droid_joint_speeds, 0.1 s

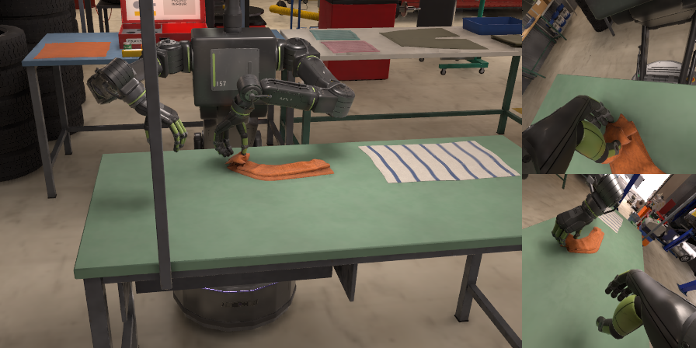R joints 83 37 -56 61 104 -96 -61, 559 -226 956, 1 0 -100, 3 100 0, 44, tips 15 17 124, 21 76 125, 4 76 125, -13 77 122, -27 79 109. L joints 76 17 -74 101 97 -87 -47, 361 -20 845, 14 18 -97, 62 75 23, 36, tips 15 -21 124, 21 -72 125, 4 -72 125, -12 -72 122, -28 -75 109. Torso joints 307. Base. Camera 1961 -155 1529, -90 12 -43, 13 99 1

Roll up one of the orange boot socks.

[0.00, 0.00, 0.00, 0.00, 0.00, 0.00, 0.00, 0.54, 0.000, 0.000, 0.000, 0.000, 0.000, 0.000, 0.000, 0.000, 0.000, 0.000, 0.000, 0.000, 0.000, 0.000, 0.000, -0.12, 0.04, -0.08, 0.10, -0.25, 0.19, 0.21, 0.63, 0.000, 0.000, 0.000, 0.000, 0.000, 0.000, 0.000, 0.000, 0.000, 0.000, 0.000, 0.000, 0.000, 0.000, 0.000, 0.000, 0.000, 0.000, 0.00]
